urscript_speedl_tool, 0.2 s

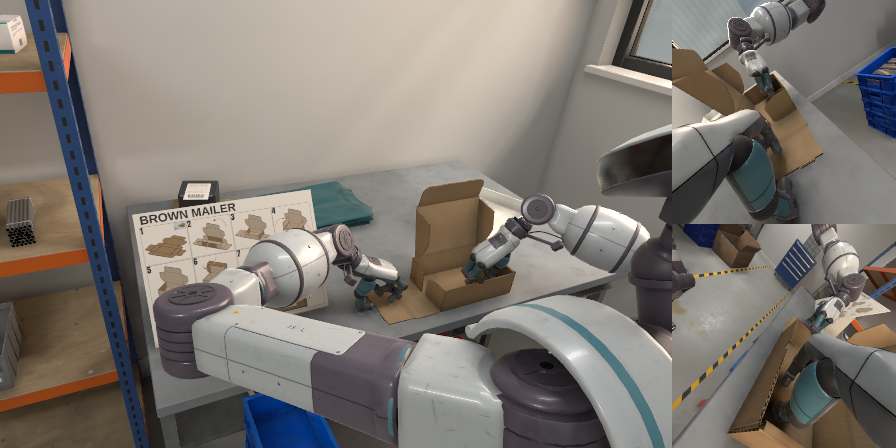R 437 776 1049, -9 98 19, -91 -1 -41, 14, tips 21 34 153, 23 82 155, 8 54 93. L 161 798 958, 11 99 5, -91 12 -40, 25, tips 24 -27 133, 25 -90 136, 8 -54 93. Base. Camera 800, 3 51 86, 100 -6 0

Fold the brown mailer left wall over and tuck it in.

speedl(in_tool([0.000, 0.000, 0.000, 0.00, 0.00, 0.00]), a=5) # right
rq_move(220) # right
set_thumb([0.006, 0.005, -0.005]) # right
set_index([0.000, 0.000, 0.000]) # right
set_middle([0.000, 0.000, 0.000]) # right
speedl(in_tool([0.000, -0.022, 0.003, 0.00, 0.00, 0.00]), a=5) # left
rq_move(202) # left
set_thumb([0.000, 0.000, 0.000]) # left
set_index([0.000, 0.000, 0.000]) # left
set_middle([0.000, 0.000, 0.000]) # left
set_base([0.000, 0.000, 0.00])
